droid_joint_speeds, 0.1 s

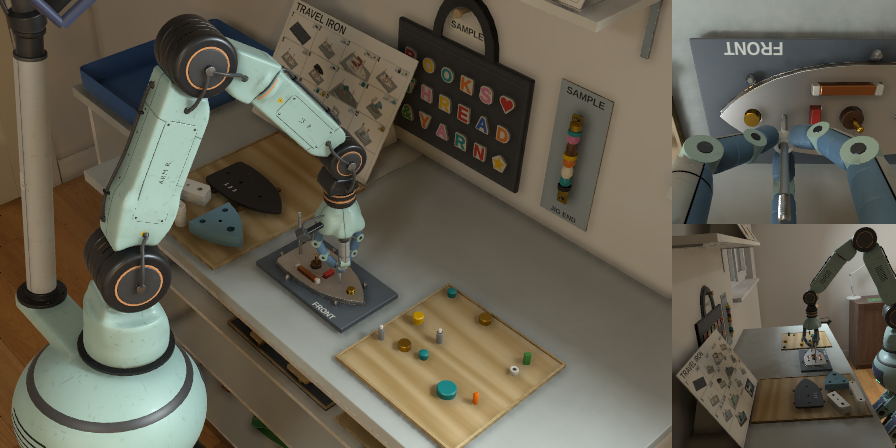R joints 13 10 123 3 38 -76, 360 -88 80, 0 0 -100, 50 87 0, 11, tips 0 -13 146, 12 6 146, -13 7 146. Torso joints 245. Base. Camera -560 -1107 1261, 52 58 -62, 75 -66 0

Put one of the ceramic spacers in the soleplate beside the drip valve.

[-0.01, 0.23, 0.05, 0.02, -0.29, -0.02, 1.00, 0.000, 0.000, 0.000, 0.000, 0.000, 0.000, 0.000, 0.000, 0.000, 0.000, 0.000, 0.000, 0.00]
